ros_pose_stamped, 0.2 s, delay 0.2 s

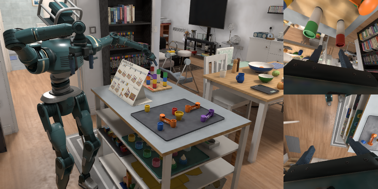R 442 -187 431, 0 0 -100, 0 100 0, 110. L 164 896 187, 8 61 -79, -98 18 3, 54. Base. Camera 1402 -973 779, -55 75 -38, 80 60 1
right_pose: {position: {x: 0.4423, y: -0.1873, z: 0.4312}, orientation: {x: 0.000, y: 1.000, z: 0.000, w: 0.000}}
right_gripper: {position: 0.1100}
left_pose: {position: {x: 0.1638, y: 0.8957, z: 0.1871}, orientation: {x: -0.601, y: 0.730, z: 0.220, w: 0.239}}
left_gripper: {position: 0.0543}
base: {forward: 0.0000, left: 0.0000, turn_left: 0.000}

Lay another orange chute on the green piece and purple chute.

right_pose: {position: {x: 0.4427, y: -0.1871, z: 0.4311}, orientation: {x: 0.000, y: 1.000, z: 0.000, w: 0.000}}
left_pose: {position: {x: 0.2633, y: 0.8227, z: 0.1945}, orientation: {x: -0.532, y: 0.797, z: 0.196, w: 0.211}}
left_gripper: {position: 0.0486}
base: {forward: 0.0003, left: -0.0001, turn_left: 0.000}
